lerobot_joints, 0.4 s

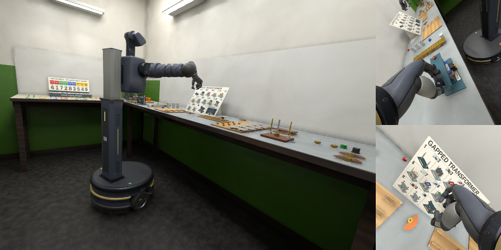R joints 85 89 -70 124 73 -76 44, 455 -395 1039, 0 0 -100, 99 -14 0, 14, tips 18 26 106, 17 67 108, 7 43 74, -10 40 66, -22 39 59. L joints 90 60 -98 50 132 -94 -106, 527 469 929, 1 -1 -100, 10 100 -1, 22, tips 17 -28 125, 23 -65 125, 5 -64 125, -10 -42 56, -22 -41 51. Torso joints 655. Base. Camera -883 -1252 1025, 81 55 -19, 57 -81 8
{"right_j1.pos": 85.5, "right_j2.pos": 89.3, "right_j3.pos": -69.9, "right_j4.pos": 123.9, "right_j5.pos": 73.4, "right_j6.pos": -75.6, "right_j7.pos": 43.7, "right_grip.pos": 15, "right_thumb_x.pos": 17.8, "right_thumb_y.pos": 26.3, "right_thumb_z.pos": 106.4, "right_index_x.pos": 17.2, "right_index_y.pos": 67.2, "right_index_z.pos": 107.8, "right_middle_x.pos": 6.5, "right_middle_y.pos": 43.3, "right_middle_z.pos": 74.4, "right_ring_x.pos": -9.8, "right_ring_y.pos": 40.1, "right_ring_z.pos": 65.9, "right_little_x.pos": -21.6, "right_little_y.pos": 38.8, "right_little_z.pos": 59.1, "left_j1.pos": 90.3, "left_j2.pos": 60.1, "left_j3.pos": -98.5, "left_j4.pos": 50.4, "left_j5.pos": 131.7, "left_j6.pos": -94.2, "left_j7.pos": -106.3, "left_grip.pos": 23, "left_thumb_x.pos": 17.0, "left_thumb_y.pos": -27.9, "left_thumb_z.pos": 125.3, "left_index_x.pos": 23.5, "left_index_y.pos": -65.5, "left_index_z.pos": 125.3, "left_middle_x.pos": 5.4, "left_middle_y.pos": -64.0, "left_middle_z.pos": 125.1, "left_ring_x.pos": -10.0, "left_ring_y.pos": -42.1, "left_ring_z.pos": 56.2, "left_little_x.pos": -22.3, "left_little_y.pos": -40.9, "left_little_z.pos": 51.1, "t1.pos": 655.2, "forward.pos": 0.0, "left.pos": 0.0, "turn_left.pos": 0.0}

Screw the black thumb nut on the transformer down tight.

{"right_j1.pos": 85.5, "right_j2.pos": 89.3, "right_j3.pos": -69.9, "right_j4.pos": 124.0, "right_j5.pos": 73.4, "right_j6.pos": -75.6, "right_j7.pos": 43.7, "right_grip.pos": 14, "right_thumb_x.pos": 17.8, "right_thumb_y.pos": 26.3, "right_thumb_z.pos": 106.4, "right_index_x.pos": 17.8, "right_index_y.pos": 66.2, "right_index_z.pos": 107.8, "right_middle_x.pos": 6.5, "right_middle_y.pos": 43.4, "right_middle_z.pos": 74.5, "right_ring_x.pos": -9.9, "right_ring_y.pos": 40.1, "right_ring_z.pos": 65.5, "right_little_x.pos": -20.9, "right_little_y.pos": 38.9, "right_little_z.pos": 59.1, "left_j1.pos": 90.2, "left_j2.pos": 59.6, "left_j3.pos": -98.5, "left_j4.pos": 49.6, "left_j5.pos": 131.6, "left_j6.pos": -95.0, "left_j7.pos": -106.6, "left_grip.pos": 31, "left_thumb_x.pos": 14.8, "left_thumb_y.pos": -24.3, "left_thumb_z.pos": 124.6, "left_index_x.pos": 23.5, "left_index_y.pos": -68.4, "left_index_z.pos": 125.3, "left_middle_x.pos": 6.4, "left_middle_y.pos": -68.1, "left_middle_z.pos": 125.2, "left_ring_x.pos": -9.9, "left_ring_y.pos": -40.9, "left_ring_z.pos": 60.3, "left_little_x.pos": -21.1, "left_little_y.pos": -39.8, "left_little_z.pos": 56.2, "t1.pos": 655.2, "forward.pos": 0.1, "left.pos": 0.0, "turn_left.pos": 0.0}
